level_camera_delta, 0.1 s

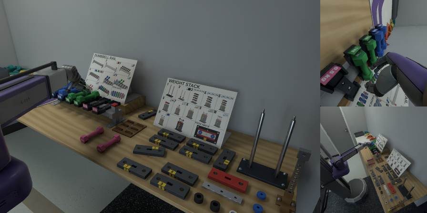R -446 454 1220, 54 69 49, -75 12 65, 38, tips 15 21 122, 24 74 123, 6 74 123, -9 31 78, -18 32 70. Base. Camera 630, 1 41 91, 100 -2 0

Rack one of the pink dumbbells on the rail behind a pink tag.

R520497445486498515501t500499500i500500500m500500500r500500499l501500500 B500500500
